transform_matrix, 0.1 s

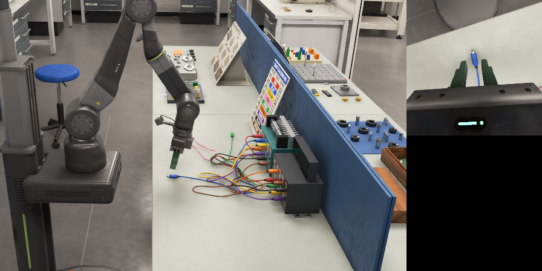R 376 -2 921, -19 3 -98, 12 99 0, 27. Base. Camera 420 -1662 1786, 3 91 -41, 100 -2 3
matrix: -0.973 0.124 -0.195 0.376 0.121 0.992 0.025 -0.002 0.196 0.001 -0.981 0.921; gripper: 0.027
base: 0.000 0.000 0.000

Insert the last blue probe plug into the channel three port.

matrix: -0.973 0.126 -0.195 0.376 0.124 0.992 0.025 -0.003 0.196 0.000 -0.981 0.917
